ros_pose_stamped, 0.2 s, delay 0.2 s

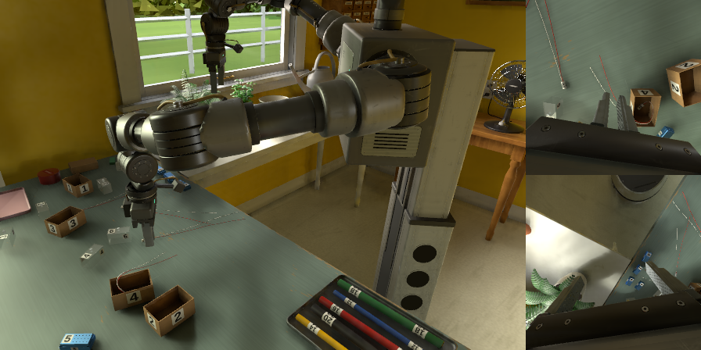R 535 -374 341, 0 0 -100, 0 100 0, 110. L 595 219 97, 0 0 -100, -28 96 0, 15. Base. Camera 250 924 654, 8 -89 -46, -100 -9 1
right_pose: {position: {x: 0.5346, y: -0.3742, z: 0.3406}, orientation: {x: 0.000, y: -1.000, z: 0.000, w: 0.001}}
right_gripper: {position: 0.1100}
left_pose: {position: {x: 0.5955, y: 0.2195, z: 0.0972}, orientation: {x: -0.142, y: 0.990, z: -0.001, w: 0.002}}
left_gripper: {position: 0.0146}
base: {forward: 0.0000, left: 0.0000, turn_left: 0.000}

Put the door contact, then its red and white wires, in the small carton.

right_pose: {position: {x: 0.5350, y: -0.3743, z: 0.3409}, orientation: {x: 0.000, y: -1.000, z: 0.000, w: 0.000}}
left_pose: {position: {x: 0.5930, y: 0.2105, z: 0.0823}, orientation: {x: -0.215, y: 0.977, z: -0.001, w: 0.002}}
base: {forward: 0.0003, left: 0.0000, turn_left: 0.000}
